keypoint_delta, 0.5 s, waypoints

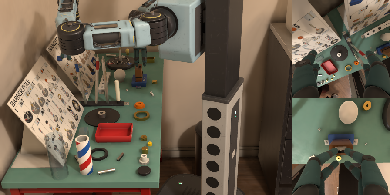R -66 797 1878, 0 100 0, 6 0 100, 14, tips 19 -15 131, 19 15 131, -19 16 131, -19 -15 131. L -320 624 1623, 0 100 0, 54 0 84, 112, tips 19 66 131, 19 -66 131, -19 -66 131, -19 66 131. Base. Camera 906, -2 47 88, 100 5 0

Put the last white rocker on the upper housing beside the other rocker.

R500485499t500500500i500500500m500500500r500500500 L500500500i500500500r500500500
